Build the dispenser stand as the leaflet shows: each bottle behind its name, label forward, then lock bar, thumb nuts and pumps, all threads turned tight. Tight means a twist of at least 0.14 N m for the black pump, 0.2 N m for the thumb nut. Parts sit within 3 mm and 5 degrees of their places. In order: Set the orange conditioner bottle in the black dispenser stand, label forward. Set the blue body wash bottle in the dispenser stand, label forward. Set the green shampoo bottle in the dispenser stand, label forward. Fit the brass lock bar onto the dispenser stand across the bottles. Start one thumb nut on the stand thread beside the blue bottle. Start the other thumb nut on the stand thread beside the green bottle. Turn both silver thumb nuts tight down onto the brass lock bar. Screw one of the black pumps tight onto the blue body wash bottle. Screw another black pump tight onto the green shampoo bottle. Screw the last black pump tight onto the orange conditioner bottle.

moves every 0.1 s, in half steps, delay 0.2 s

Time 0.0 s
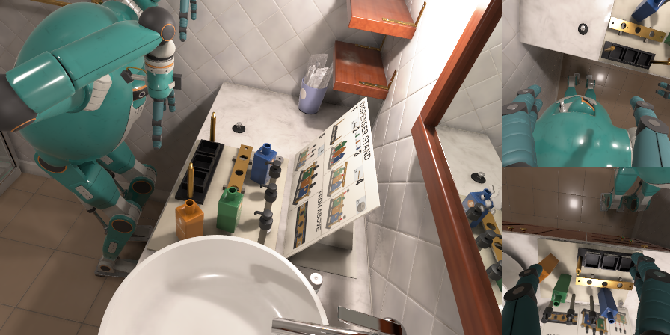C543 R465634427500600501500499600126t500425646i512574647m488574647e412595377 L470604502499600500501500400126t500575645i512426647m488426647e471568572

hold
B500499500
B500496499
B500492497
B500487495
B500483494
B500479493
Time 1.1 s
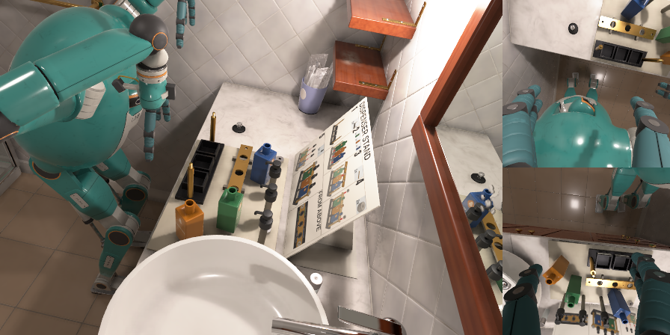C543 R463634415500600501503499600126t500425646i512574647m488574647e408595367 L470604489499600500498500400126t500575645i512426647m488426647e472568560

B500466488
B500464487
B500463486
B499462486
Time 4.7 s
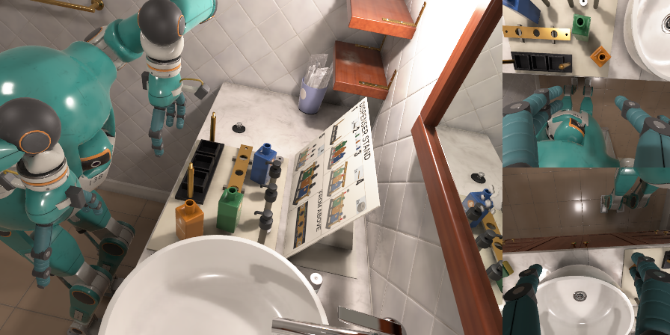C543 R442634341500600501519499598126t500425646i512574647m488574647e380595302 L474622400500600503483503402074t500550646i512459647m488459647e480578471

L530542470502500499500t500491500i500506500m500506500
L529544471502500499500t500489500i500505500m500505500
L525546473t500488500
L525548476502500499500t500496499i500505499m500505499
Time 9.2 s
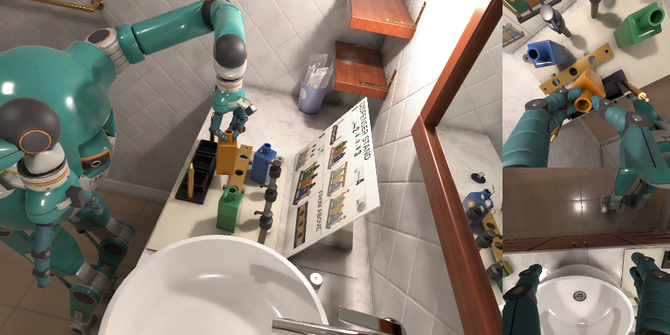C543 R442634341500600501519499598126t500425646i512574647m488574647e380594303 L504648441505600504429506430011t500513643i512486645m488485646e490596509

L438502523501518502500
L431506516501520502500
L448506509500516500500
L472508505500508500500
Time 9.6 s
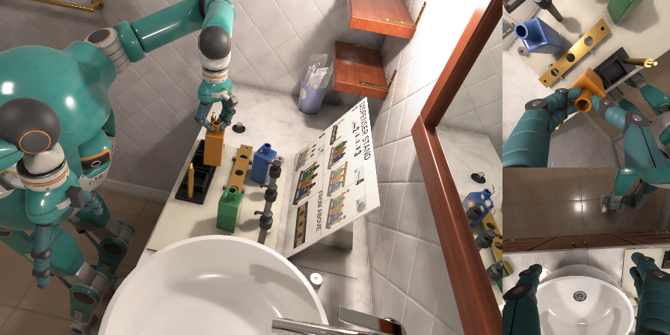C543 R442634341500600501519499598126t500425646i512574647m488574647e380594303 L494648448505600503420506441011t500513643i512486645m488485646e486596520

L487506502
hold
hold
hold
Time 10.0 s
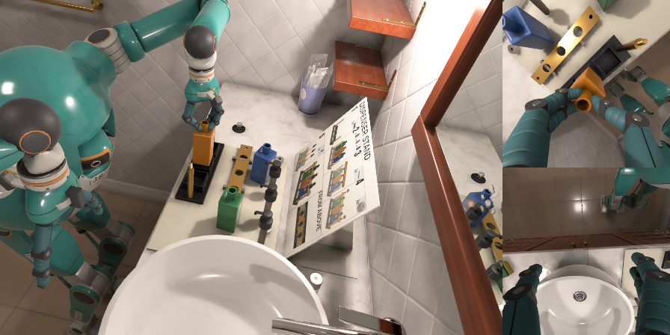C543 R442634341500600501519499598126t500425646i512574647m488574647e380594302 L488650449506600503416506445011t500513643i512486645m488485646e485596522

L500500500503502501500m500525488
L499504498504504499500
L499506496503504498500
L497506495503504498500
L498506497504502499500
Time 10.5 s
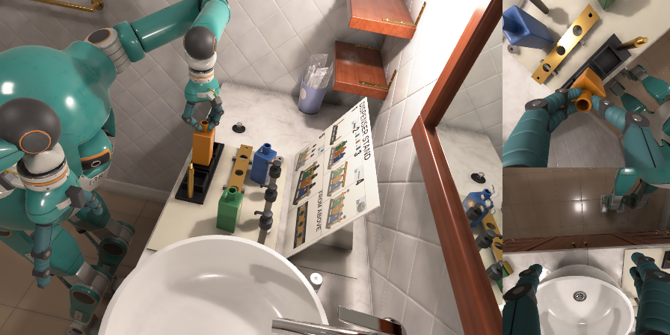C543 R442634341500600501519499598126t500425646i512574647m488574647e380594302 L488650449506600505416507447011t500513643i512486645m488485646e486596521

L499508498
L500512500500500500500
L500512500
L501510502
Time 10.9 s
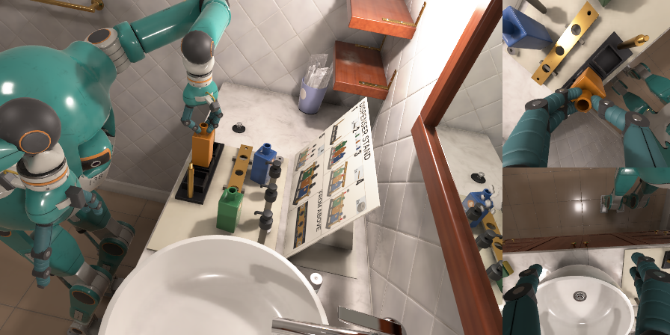C543 R442634341500600501519499598126t500425646i512574647m488574647e380594302 L487651448507600507415509448011t500513643i512486645m488485646e487596519

L500510500
L500512500e499500503
L500512500e500500500
L500510500e502504499
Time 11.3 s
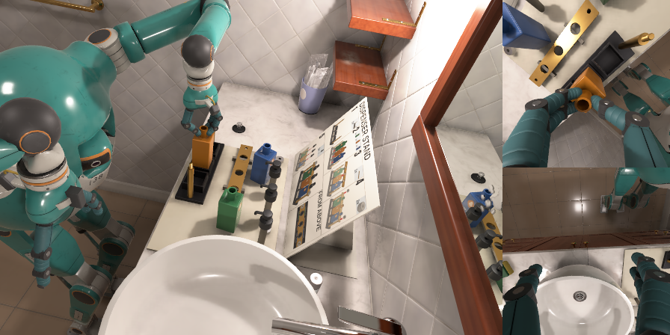C543 R442634341500600501519499598126t500425646i512574647m488574647e380594302 L487654448507600507415509448011t500513643i512486645m488485646e487597519

L500510500e502504499
L500512500t500487495i500511496m500513495e501504502
L500512500t500499500i500501500m500501500
L500508500t500501500i500499500m500499500
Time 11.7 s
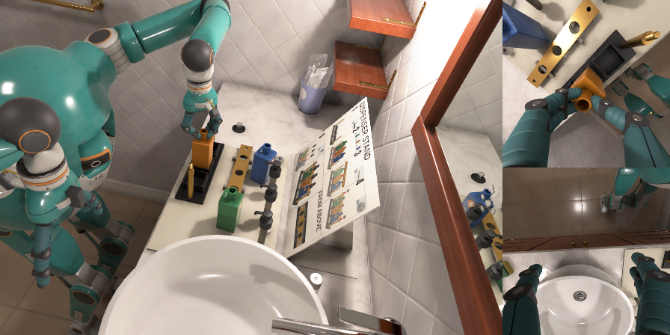C543 R442634341500600501519499598126t500425646i512574647m488574647e380594303 L487656448507600507415509448011t500513643i512486645m488485646e487598519

Lt500502499i500497500m500497500
Lt500503499i500497499m500497499
Lt500506500i500494500m500495500
Lt500507501i500493500m500494500
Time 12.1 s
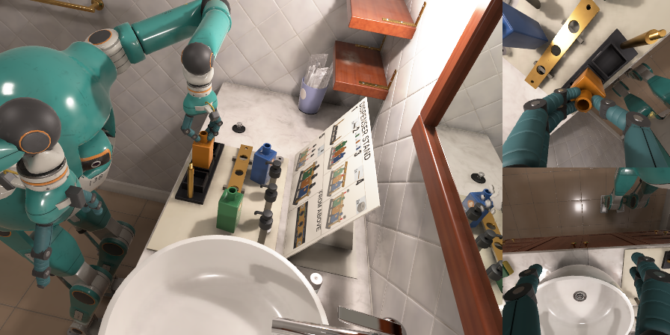C543 R442634341500600501519499598126t500425646i512574647m488574647e380595302 L487658448507600507415509448016t500516644i512483646m488482646e487599519

Lt500506502i500495501m500496501
hold
L500488500t500504501i500497501m500497501
L500468500m500498500
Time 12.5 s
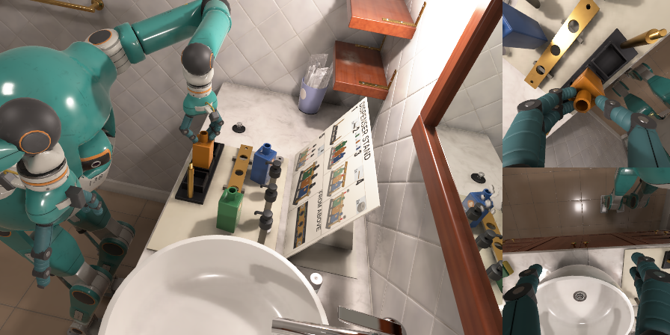C543 R442634341500600501519499598126t500425646i512574647m488574647e380595302 L487658448507600507415509448028t500523644i512477646m488477646e487599519

L507458500500494500500m500498500
L519464499500486500500
L542476498498474501500t500501500
L573486494497462499500
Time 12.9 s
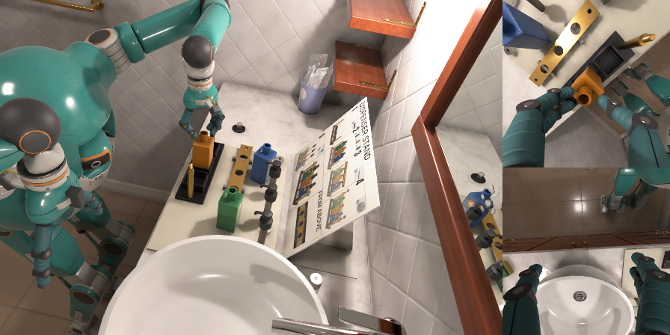C543 R442634341500600501519499598126t500425646i512574647m488574647e380595302 L488653448507600507416509447034t500526645i512475647m488475647e487596519

L593496495497454499500e507502486
L603502495498448501500e510502476
L606504493497446499500
L606508493499448498500
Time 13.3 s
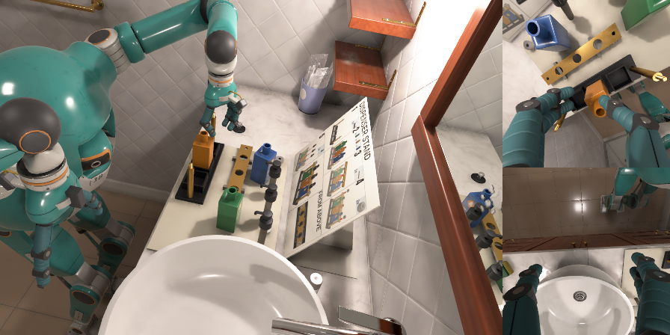C543 R442634341500600501519499598126t500425646i512574647m488574647e380595302 L502649448504600507432508427035t500527645i512475647m488474647e487596517

L598508494499452498500
L584506496498460497500
L559508498498470497500
L530514499499482498500
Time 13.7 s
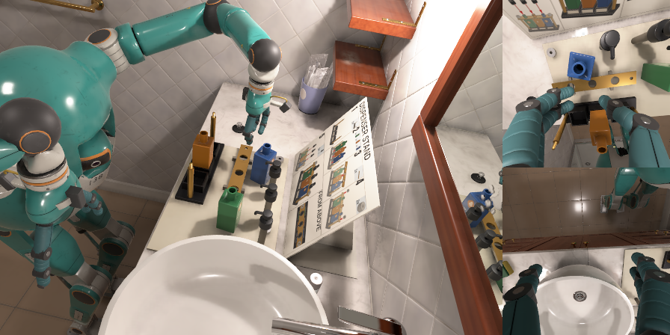C543 R442634341500600501519499598126t500425646i512574647m488574647e380595302 L524651446501600507466507406036t500527645i512474647m488474647e491599509

L513514498499492498500
hold
hold
hold
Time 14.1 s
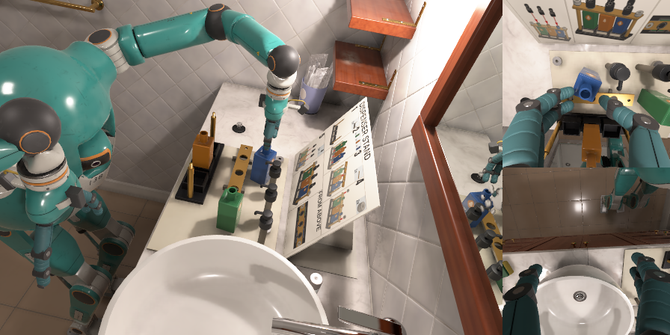C543 R442634341500600501519499598126t500425646i512574647m488574647e380595302 L533653446501600506481506402036t500527645i512474647m488474647e492601505

L497516502
L495534503500498500500t500496500i500505500m500504500
L497538502t500488500i500511500m500511500
L500530500t500492498i500506498m500506498
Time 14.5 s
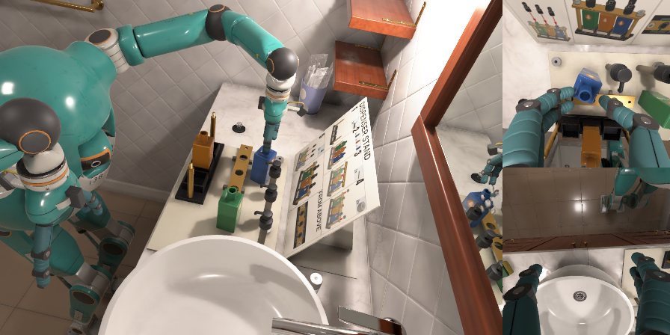C543 R442634341500600501519499598126t500425646i512574647m488574647e380594302 L533656446501600506481506402035t500527645i512475647m488474647e493602505

L500518500t500498500i500503500m500503500
Lt500498500i500502500m500502500
Lt500487495i500511497m500510497
Lt500498500i500502500m500502500
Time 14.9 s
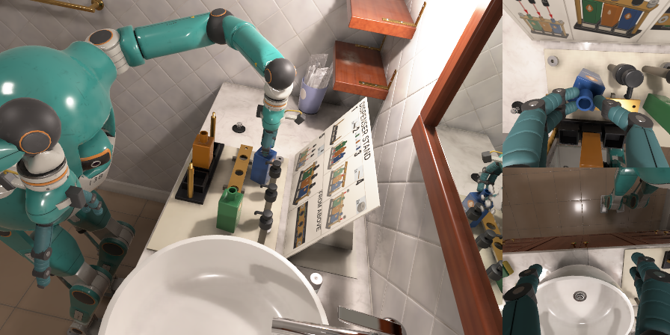C543 R442634341500600501519499598126t500425646i512574647m488574647e380595302 L533661446501600506482506402021t500519645i512482646m488481646e493604506

Lt500502501m500499501
Lt500491497i500508497m500507498
Lt500478489i500518493m500517493
Lt500470483i500523489m500523489
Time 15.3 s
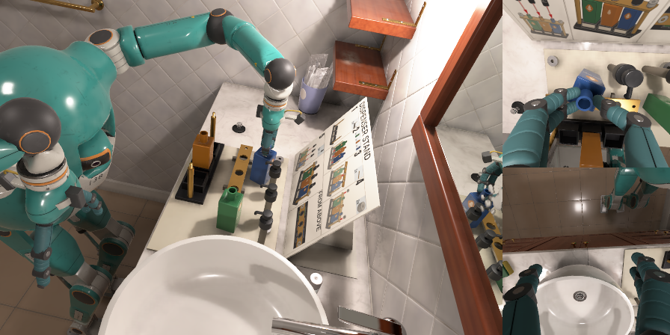C543 R442634341500600501519499598126t500425646i512574647m488574647e380594302 L532661446501600506482506402017t500518645i512484646m488483646e493604506

Lt500472484i500523489
Li500524489
hold
hold
L499484498500508500500
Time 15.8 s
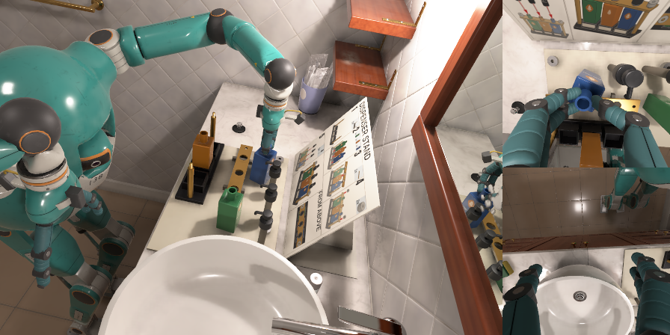C543 R442634341500600501519499598126t500425646i512574647m488574647e380595302 L533661446501600506482506402011t500514643i512485646m488486645e493604506

L496466498500520500500
L486462490502538499500
L474468484502556499500e494480499
L460478474500576500500e494484502
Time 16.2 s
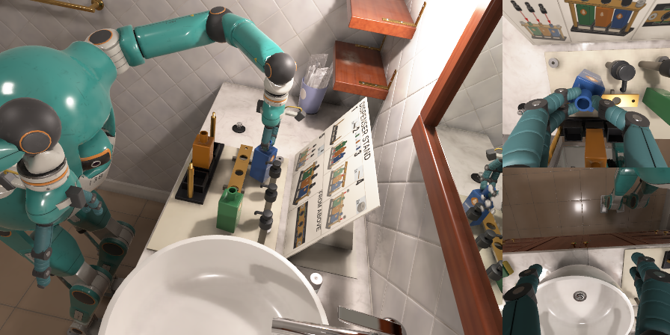C543 R442634341500600501519499598126t500425646i512574647m488574647e380595302 L532656446502600506472506404011t500514643i512485646m488486645e493603506

L450482469500590500500
L442488465500598500500
L442490465500596500500
L440492466500598500500
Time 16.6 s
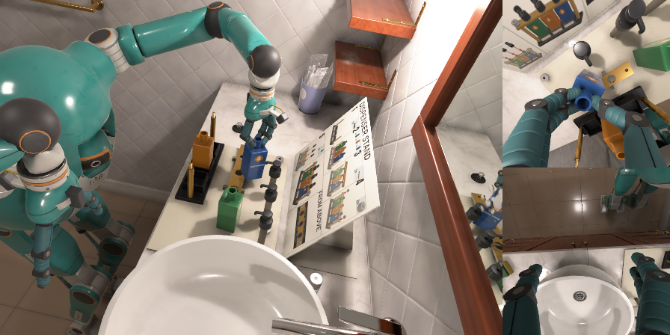C543 R442634341500600501519499598126t500425646i512574647m488574647e380594302 L523652440505600504423506437011t500514643i512485646m488486645e492600506

L440492468502598499500
L437492475502598499500e502498496
L436490481501598502500e498496501
L436490491501596502500
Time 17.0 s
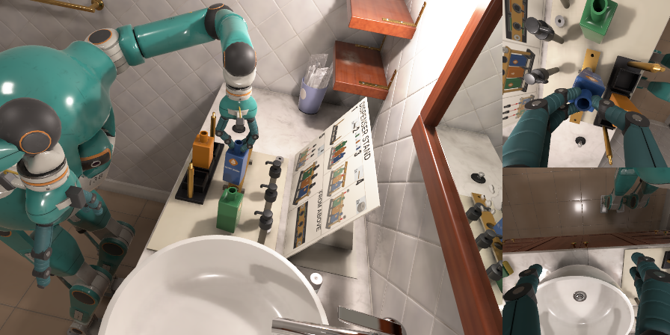C543 R442634341500600501519499598126t500425646i512574647m488574647e380594302 L509650432507600499400507506011t500514643i512485646m488486645e492601506

L434492499500596500500
L434494506500594500500
L439494510501588502500e499506513
L452498508501572502500e498502508
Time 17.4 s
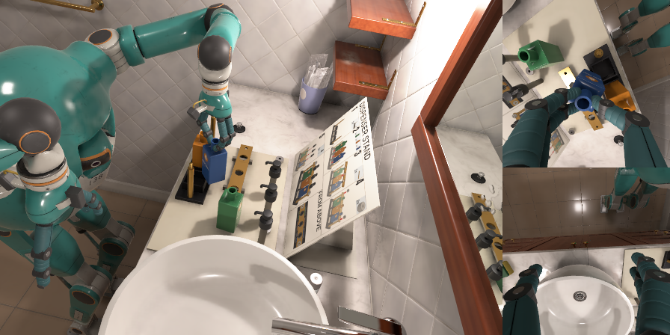C543 R442634341500600501519499598126t500425646i512574647m488574647e380594302 L495648431505600495430507572011t500514643i512485646m488486645e492601507

L466502506500554500500
L482510502500536500500
L494514502501524502500
L500510500501512502500
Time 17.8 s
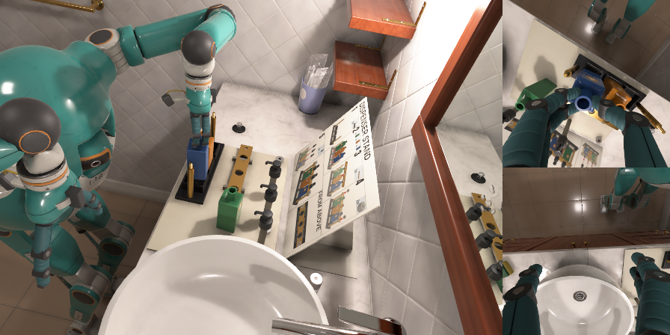C543 R442634341500600501519499598126t500425646i512574647m488574647e380594303 L485648433502600494473507596011t500514643i512485646m488486645e492602509

hold
hold
L500502500
L500504500498500501500t500474486i500525488m500521491
L501504502
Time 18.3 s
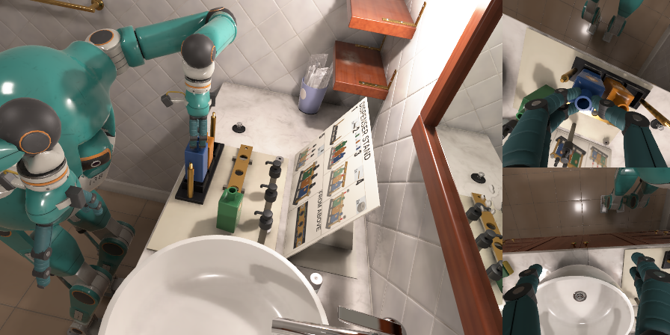C543 R442634341500600501519499598126t500425646i512574647m488574647e380594302 L485649433501600494481506598011t500514643i512485646m488486645e493604509

L501504502497500502500
L501506502
L500508500498500501500
L500510500
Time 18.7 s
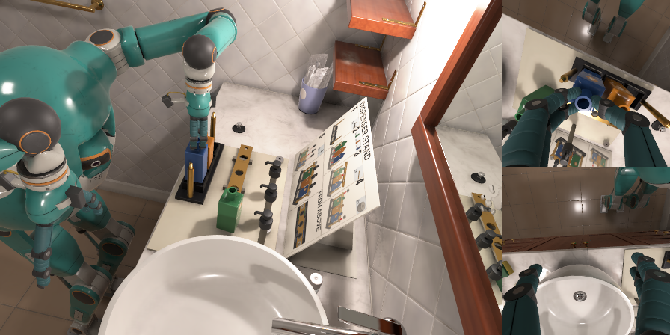C543 R442634341500600501519499598126t500425646i512574647m488574647e380594302 L485650433499600493480507598011t500514644i512485646m488486645e493605510

L500512500
L500512500
L500512500
L500510500
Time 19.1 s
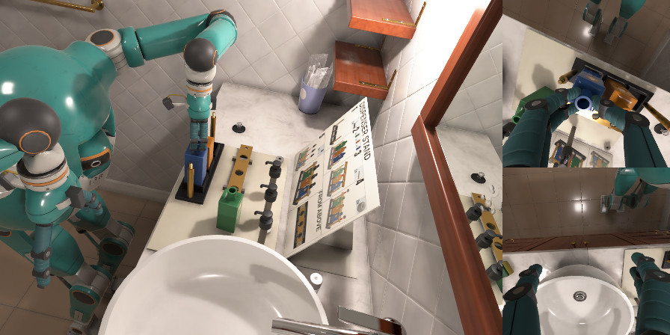C543 R442634341500600501519499598126t500425646i512574647m488574647e380594302 L485653433499600492480508598011t500514644i512485646m488486645e493607511

L500510500
L500512500
L500512500
L500512500t500480490i500519492m500516494
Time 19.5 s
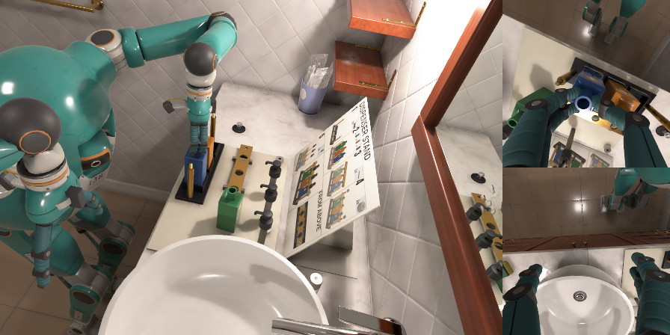C543 R442634341500600501519499598126t500425646i512574647m488574647e380594302 L485655433499600492480508598011t500514644i512485646m488486645e493608511

L500512500t500493497i500507498m500505498
L500510500t500501500i500499500m500499500
Lt500502500i500498500m500498500
L500502500t500503500i500497500m500497500
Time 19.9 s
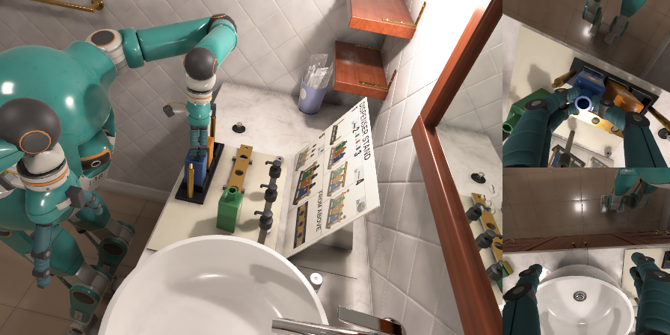C543 R442634341500600501519499598126t500425646i512574647m488574647e380594302 L485658433499600492480508598012t500514644i512485646m488486646e493610511

L500502500t500503500i500496500m500496500
Lt500507501i500494500m500493500
hold
Lt500505501
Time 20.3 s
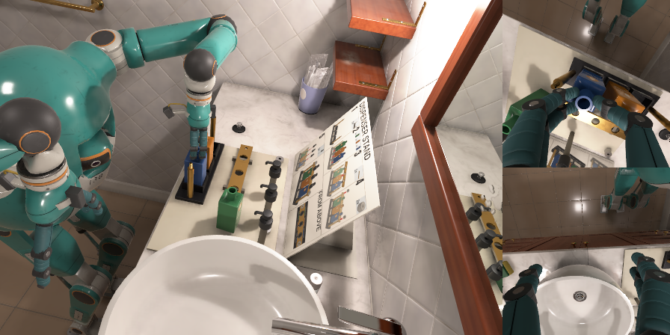C543 R442634341500600501519499598126t500425646i512574647m488574647e380594302 L485658433499600492480508598019t500518644i512482646m488483646e493610511

L500496500t500505501i500496501m500496501
L500480500i500497500
L502464499500498500500
L505462494500496500500i500499500
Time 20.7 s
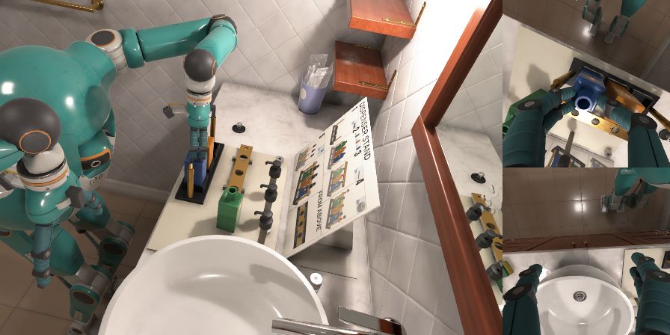C543 R442634341500600501519499598126t500425646i512574647m488574647e380594302 L485658433499600492480508598031t500525645i512476646m488477646e493610511

L512468482500492500500m500499500
L527478462502488499500e505480461
L544490444502484499500
L555498428502480499500
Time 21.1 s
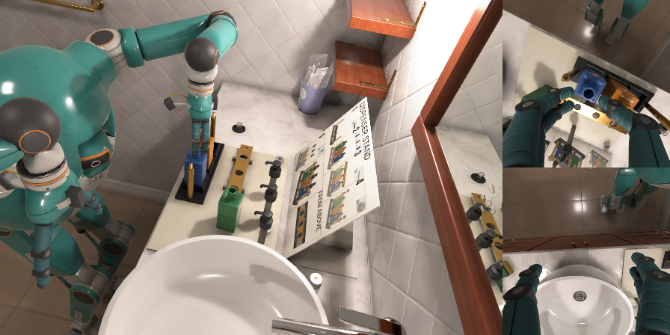C543 R442634341500600501519499598126t500425646i512574647m488574647e380594302 L487651431499600492477508597035t500527646i512474647m488475647e493606509

L561502422502478499500
L561506422502478499500
L559508426501480497500
L549506437501484497500
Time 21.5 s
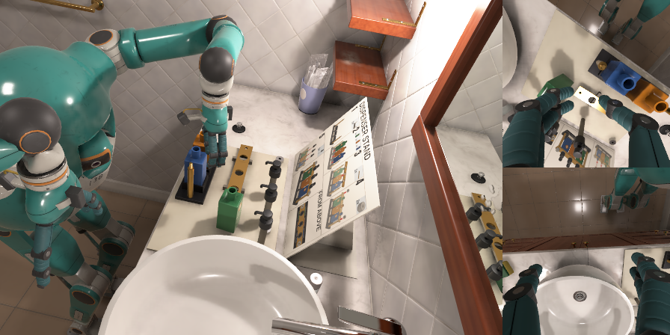C543 R442634341500600500519499598126t500425646i512574647m488574647e380595302 L498650417500600494464506593035t500527646i512474647m488474647e495605493

L539508451501486497500
L526510470499490498500
L511514488499496498500
L503510498499498498500
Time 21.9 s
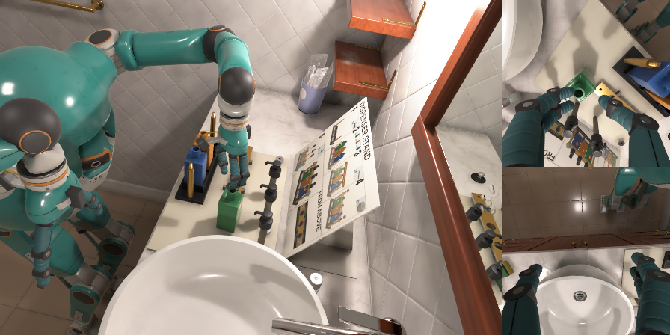C543 R442634341500600500519499598126t500425646i512574647m488574647e380595302 L508651403502600495452505588036t500527646i512474647m488474647e494605478

hold
hold
L500518500
L500534500t500496500i500504500m500505500
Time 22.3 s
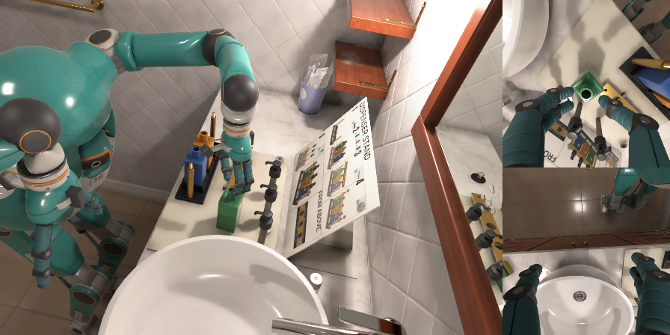C543 R442634341500600501519499598126t500425646i512574647m488574647e380595302 L510653401503600495450506586036t500527646i512474647m488474647e494606476

L500538500t500489500i500512500m500511500
L500530500t500492498i500506499m500507499
L500518500t500498500i500502500m500503500
Lt500498499i500502499m500502499
